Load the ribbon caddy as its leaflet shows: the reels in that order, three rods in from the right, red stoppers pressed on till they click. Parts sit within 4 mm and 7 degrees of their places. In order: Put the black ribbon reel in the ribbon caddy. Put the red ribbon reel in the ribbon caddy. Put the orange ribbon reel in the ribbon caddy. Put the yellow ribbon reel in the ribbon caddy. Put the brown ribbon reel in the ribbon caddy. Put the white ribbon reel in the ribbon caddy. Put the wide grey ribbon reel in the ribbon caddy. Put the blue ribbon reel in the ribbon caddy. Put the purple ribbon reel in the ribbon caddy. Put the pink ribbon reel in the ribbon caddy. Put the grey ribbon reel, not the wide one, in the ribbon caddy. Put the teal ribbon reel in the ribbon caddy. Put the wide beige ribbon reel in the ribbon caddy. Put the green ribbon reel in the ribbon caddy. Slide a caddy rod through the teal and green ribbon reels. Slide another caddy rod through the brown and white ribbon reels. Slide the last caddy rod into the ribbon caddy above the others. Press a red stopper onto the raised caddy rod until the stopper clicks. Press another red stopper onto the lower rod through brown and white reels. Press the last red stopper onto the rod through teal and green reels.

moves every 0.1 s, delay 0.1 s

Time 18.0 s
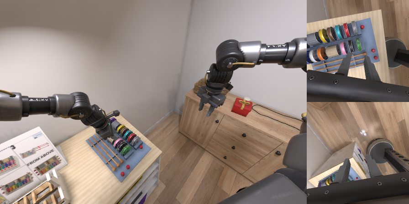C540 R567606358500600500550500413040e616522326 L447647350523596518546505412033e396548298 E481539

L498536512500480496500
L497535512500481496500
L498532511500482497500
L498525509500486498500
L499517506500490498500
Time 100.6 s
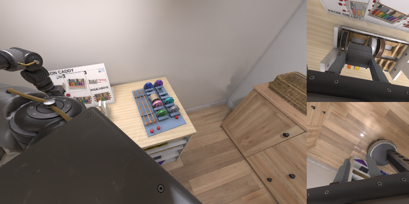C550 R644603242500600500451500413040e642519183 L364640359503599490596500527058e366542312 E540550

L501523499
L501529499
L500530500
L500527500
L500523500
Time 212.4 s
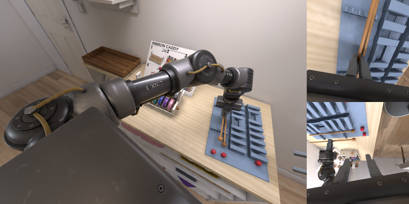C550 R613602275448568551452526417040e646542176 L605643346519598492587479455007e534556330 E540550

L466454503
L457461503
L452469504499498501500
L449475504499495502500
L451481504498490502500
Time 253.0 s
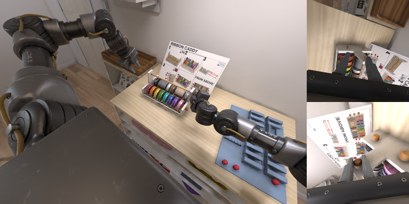C550 R562621369513538592475591466021e609584265 L475606406527589536553455572040e402540356 E540550

hold
R501500499500500500515
R501500500500500500513
hold
hold
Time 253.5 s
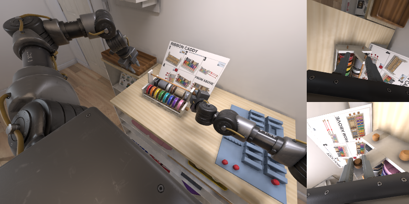C550 R562621369513538592475591466034e609584265 L475606406527589536553455572040e402540356 E540550

hold
R500499499
R504499496 L504501496501502500496
R512500490 L510503489503505501500
R520497486 L519506480505509502500
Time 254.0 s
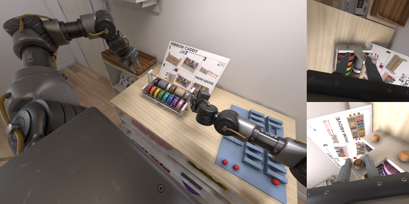C550 R563621368513538592475591466034e610584264 L476606405528589536554454570036e402540356 E540550

R523493483e522492484 L528508471507513502500
R525486481500500500503e524489482 L534510465509516503500
R526479479499501500500 L535511463509517503500
R530480475 L535511463509518503500
R537488470498501500500 L535511463509518502500e527493513
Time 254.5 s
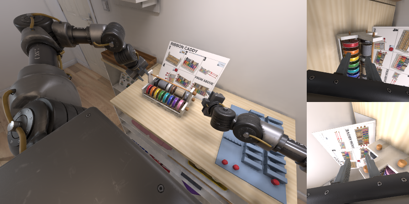C550 R577614357513539591475590465037e624580253 L493612388534585541573449545036e410539360 E540550

R542497465 L536511462509518502500e535492515
R544501463499501501500 L536511462509518503500e540492516
R544504463 L536512462509518503500
R543505464e525494452 L536512462509517503500
R543505464499501500500 L536512462509517502500
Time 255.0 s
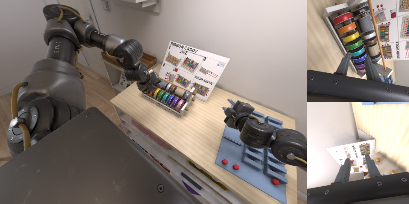C550 R598614339514541590474589464037e639578230 L510617369543580543585448512036e432535369 E540550

R543504464 L536511462509518502500
R543505463499501500500 L536511461509518503500
R543504463499501500500 L535511461509518503500e581497499
R544504463499501501500 L536511462509518503500
R543505463e508487450 L535512462509517503500
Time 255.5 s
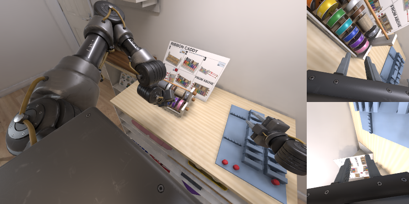C550 R620616321516542589473589463037e646575204 L529623350552575540585453477036e470535370 E540550

R542505464499500500500e505487453 L535512462509517503500
R543504464498501500500 L535512461509517503500
R543505463 L535512461509517503500
R543504463 L535511462509517502500
R543504463499501500500 L535511461509518502500
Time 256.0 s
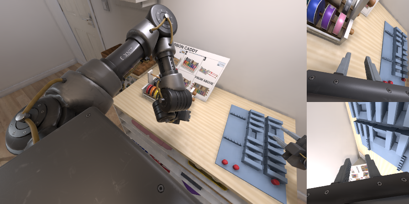C550 R642619302516544588472588461037e646569181 L546629330560572535576464446036e510536353 E540550

R542504464 L534512462509518503500
R541504465499501501500 L534512462509517503500
R540505466e494490473 L535512462509517503500e528516474
R535504471499501500500 L535511460509518503500e521515479
R526502478 L535512461509518503500
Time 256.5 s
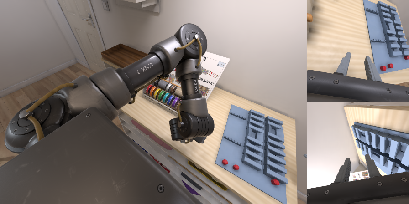C550 R662621285517546587471587460037e644565166 L564635311565571527556478420036e527544339 E540550

R515501487499500500500 L534512462509518502500
R506500495 L534512462509518502500e506529492
L532511462508517502500e506527492
L531511463508516503500e506528492
L527509469507514502500e504524494
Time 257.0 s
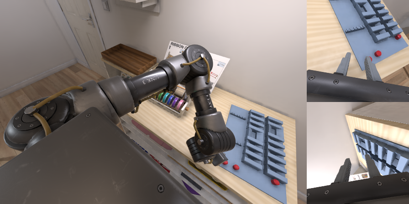C550 R666621281517546587471587460037e643564164 L582642291569570518530495405036e532557332 E540550

L520507477505511501500e502516495
L512504487503507500500
L505501494
L501500498500501500500
hold
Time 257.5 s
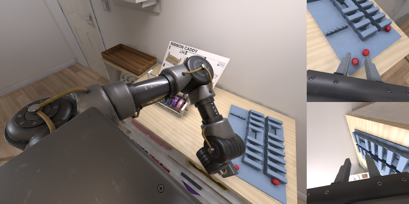C550 R666621281517546587471587460037e643564164 L588644284570570514520500402036e534561330 E540550

hold
R500500500
hold
L499500501
L499500502
L499500501
hold
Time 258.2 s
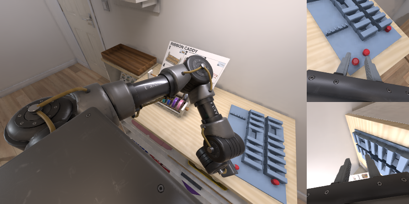C550 R666622281517546587471587460037e643564164 L587644285570570514520500402036e533561331 E540550

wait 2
B500500496
B500500489
B500500481
B500500474
R501500498 B500500466
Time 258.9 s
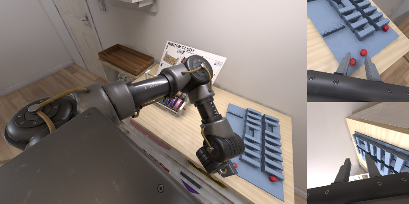C550 R666621281517546587471587460037e643564163 L587644285570570514520500402036e533561330 E540550

B500500459
L500500499 B500500452
R500499499 B500500446
B500500441
B500500436
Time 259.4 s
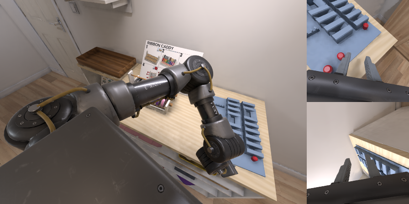C550 R666622281517546587471587460037e643564163 L587644285570570514520500402036e533561330 E540550

R499500499 B500500431
B500500427
B500500424
R500499499 L500499499 B500500422
R500499500500501500500 B500500419
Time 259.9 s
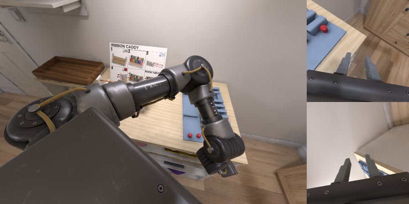C550 R666622281517546587471587460037e643564163 L587644285570570514520500402036e533561330 E540550

B500500419
L500500500 B500500418
B500500418
B500500419
B500500421
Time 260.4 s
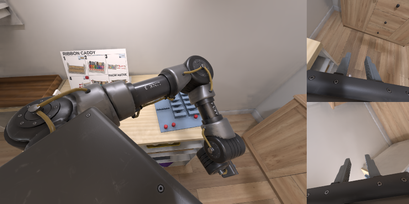C550 R666621281518546587470587460037e643564163 L588644284570570514520500402036e533561330 E540550

B500500423
B500500427
B500500431
B500500436
B500500440
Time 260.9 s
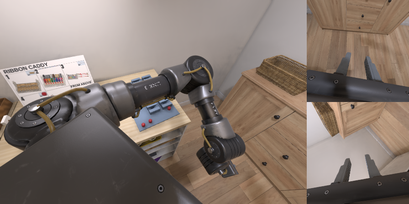C550 R666621281518546587470587460037e641564160 L588644285570570514520500402036e536561329 E540550

B500500447
R499500501 L499500501 B500500453
B500500459
B500500465
B500500473
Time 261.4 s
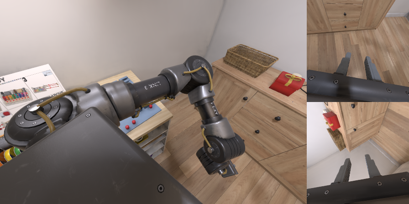C550 R666622281518546587470587460037e643564164 L587644285570570514520500402036e533561331 E540550

R499500501500499500500 B500500481
L499499501 B500500488
R499499502
L499500501
hold
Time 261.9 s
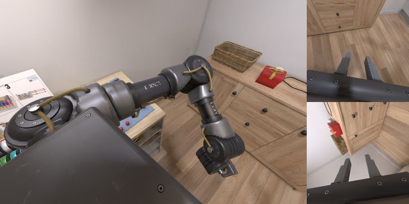C550 R666621281517546587471587460037e643564164 L587644285570570514520500402036e533561331 E540550

R500500500
hold
hold
hold
L491500508500502501494
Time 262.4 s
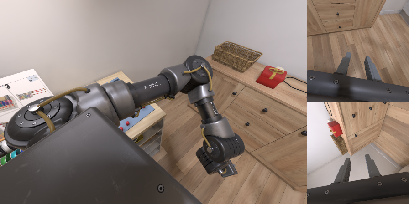C550 R666621281517546587471587460037e643564164 L587644285570570514520500402036e533561331 E540550

L480500516501504503500
L468501526501506505500
L461501533501508507500
L456501537501510508500e450489550
L454501537501510508500e444492550
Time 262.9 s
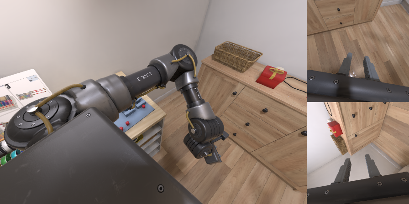C550 R666622281517546587471587460037e643564164 L572644298564576508509503400030e518557348 E540550

L453502537501510508500e438495546
L454502537501510508500e434496541
L454501538501510507500e431493535
L454501539501510507500
L454501538501510508500e429497524
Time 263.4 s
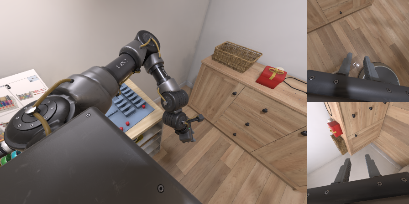C550 R666622281517546587471587460037e643564164 L548645317554584500491506401030e485554368 E540550

L454501538501510508500e427500517
L453502538501510508500e431497511
L453502539501510508500e439490506
L453501539502510508500e441493501
Re500499500 L454500538502509508500e444496497
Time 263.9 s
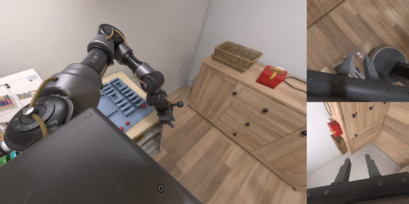C550 R666621281517546587471587460037e643564163 L527645335543590493474505403030e457552373 E540550

L454501538501509508500
L454501539501510508500
L453501539502510508500e460499491
L454501539502509508500
L455501537501509508500
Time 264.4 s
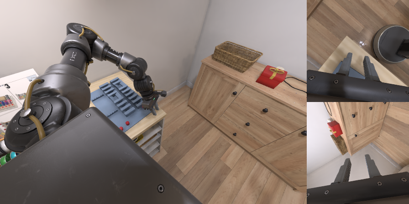C550 R666621281517546587471587460037e643564164 L504645354529595490458503409030e432549370 E540550

L458501535501509508500
L467501528502507506500
L477500520501505505500
L488500511
L496500504
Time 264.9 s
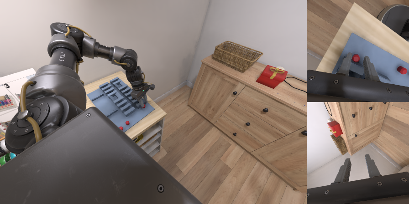C550 R666620281517546587471587460037e643564163 L487645368518598488447500415030e421548367 E540550

hold
hold
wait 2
L501500499
hold
hold
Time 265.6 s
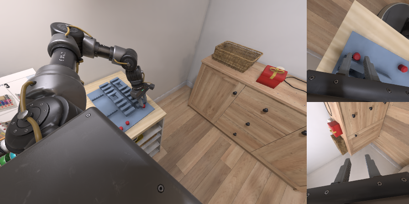C550 R666620281517546587471587460037e643564163 L486645368518598488447499415030e421548367 E540550

hold
R492498507500499500500 L500508500501500500500
R482497515 L500515501
R471495525500498500500 L500519501
R463495531500497500500e506502523 L499517501
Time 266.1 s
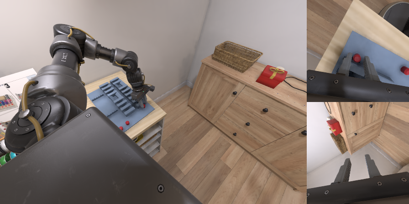C550 R662620285516546587471587459037e644564165 L487649369517598489447500415030e422550367 E540550

R458493535500496500500e507501530 L499513500e500509500
R457493536500497500500 L500508500500500499482e498508499
R456493536500497500500 L500505499e498508500
R457492536500496500500 L500501500
R457493536500496500500
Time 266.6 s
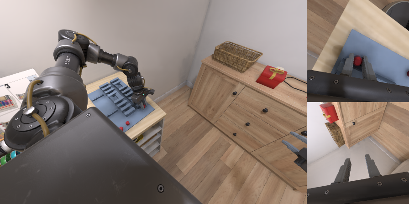C550 R641617303511546588474587458037e647567180 L487655369518598489447500415021e423554367 E540550

R457493536500497500500
R456493536500497500500e500501546
R457493536500497500500 L500498500
R457493536500496500500 L500489500
R457493537500496500500 L500480500
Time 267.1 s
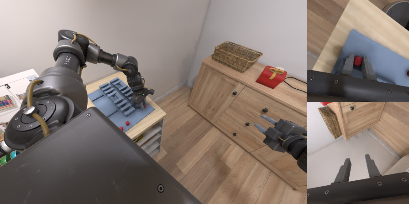C550 R619614321506546588476587456037e647569202 L486654368518598489447500415021e422554367 E540550

R456493536500496500500e490499550 L500478499497497501500
R456493536500497500500e487495552 L499483498493493502500
R457492536500497500500 L500488498489490503500
R457493536500497500500 L500491498487487503500
R457493536500497500500 L500492498487486503500
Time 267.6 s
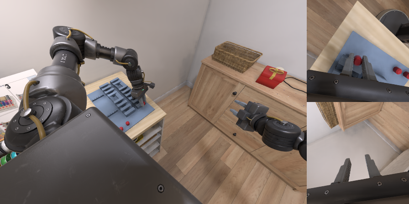C550 R595610342500546589479587455037e640568233 L486645368517596479459487410021e422551367 E540550

R458493535500497500500 L499491498486486503500
R459492533500497500500e475495543 L499490498486486503500
R462493531500497500500e475493539 L499490499486486502500
R470495525500497500500 L500490499486486502500
R479497517 L499489499486486503500
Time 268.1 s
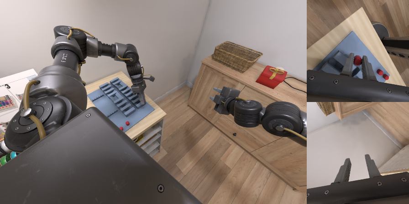C550 R575607358495546589481587454037e628567253 L486640367521589460483463409021e422551367 E540550

R490498508 L499488499486487503500
L500488499486487503500
R500499499 L500487500486486503500
L499487501486486503500
L498487501486486503500
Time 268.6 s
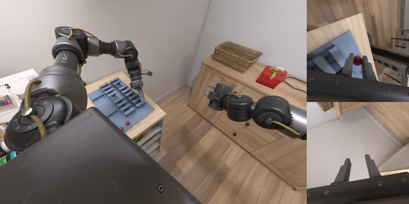C550 R572606360495546588482587454037e625567256 L486635367527580447504444417021e423551367 E540550

R500500500 L498487501486486503500
L499486502486486503500
L499485502486486503500
L499484502487486503500
L498484503487486503500
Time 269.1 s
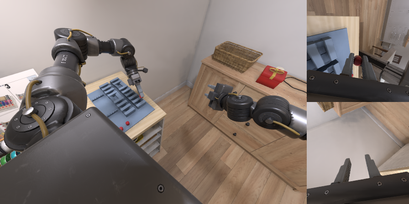C550 R572606360495546588482587454037e625567256 L485628368537568437526427437021e422552367 E540550

L498484504486487502500
L498484504486487502500
L498483504486486503500
L497483505486486503500e491497496
L497482505486486503500e489496495
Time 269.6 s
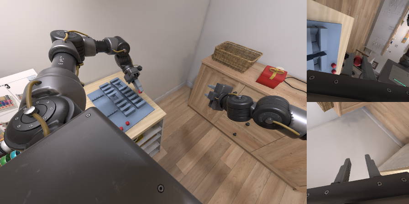C550 R572606360495546588481587454037e625567255 L484619370551554433542416465021e419553366 E540550

L497482505486486503500
L497482506486486503500
L497481507486486502500
L497481507486486502500
L496480507486486503500
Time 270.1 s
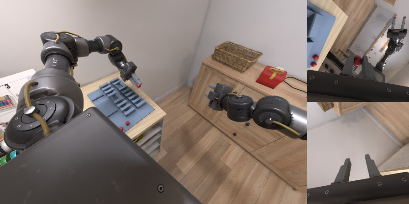C550 R572606360495546588482587454037e625567255 L482610374565540435551414498021e412554363 E540550

L496480507486486503500
L496482507486486503500
L497484507487486502500
L498486507487487502500
L498491504492491501500
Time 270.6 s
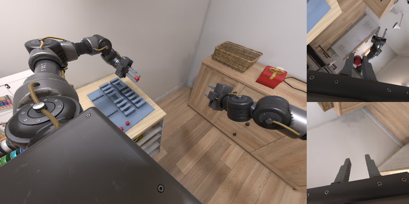C550 R572606360495546588482587454037e625567256 L481601377578529444552420530021e401557356 E540550

hold
L500499500499499500500
hold
hold
L499495503495495501500
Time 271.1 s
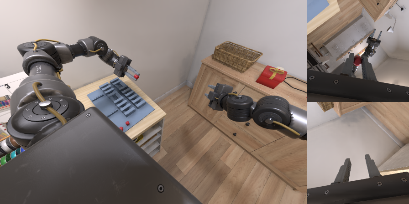C550 R572606360495546588482587454037e625567255 L480600378580527447551422538021e397558353 E540550

L498490505490489502500
L497487506487486503500
L497485507486485503500
L497485508486485502500
L497486508486486502500
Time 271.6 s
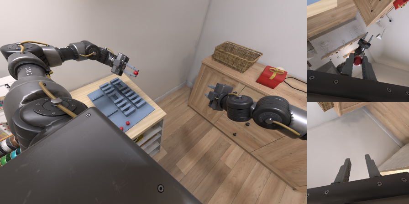C550 R572606360495546589482587454037e626567256 L480595381588522459545434560021e390556347 E540550

L497488507487487502500
L497489506488488502500
L498492504491491501500
L499495502495495501500
L500497501498498500500
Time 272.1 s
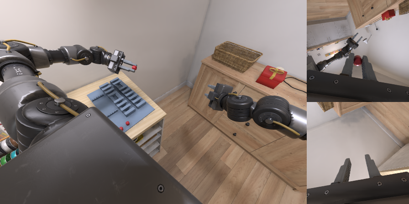C550 R572606360495546589482587454037e626567256 L478589384594518473533449579021e383552341 E540550

L500499501499499500500
L500500500
hold
hold
B500500495
B500500481
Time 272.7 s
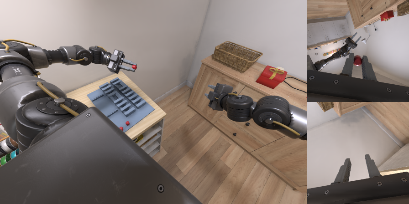C550 R572606360495546589482587454037e625567256 L478589384595518474532450581021e383552340 E540550

L502500500 B500500463
R503500499 B500500449
B500500447
L502499499 B500500452
B500500467
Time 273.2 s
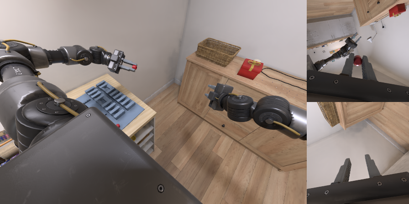C550 R573606360495546588481587454037e625567253 L478589384595518474532450581021e384552342 E540550

L497500500 B499500485
R497500501 L496500500 B492500499
B479500502
R497498498 B465500501
B454500500
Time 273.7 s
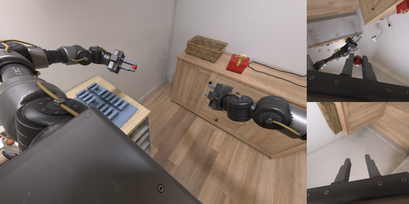C551 R572607360495547588481586453037e623566252 L478590383595518473532450581021e380551336 E540550

B445500500
B442500500
B444500500
B451500500
B460500500
